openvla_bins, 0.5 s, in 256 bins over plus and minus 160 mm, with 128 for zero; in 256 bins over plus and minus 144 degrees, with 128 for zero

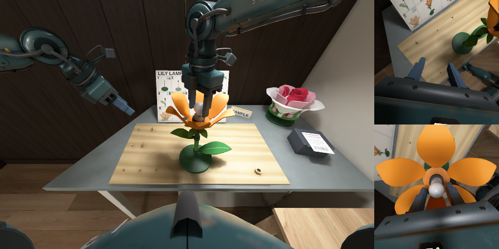R 36 -50 390, 0 74 67, 62 52 -58, 50. L -205 -59 417, 36 46 81, 64 51 -57, 55. Base. Head 0 42. Camera 512, 0 -74 -67

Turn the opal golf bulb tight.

168 91 99 130 122 120 127 128 128 128 128 128 128 128 128 128 128 128 128
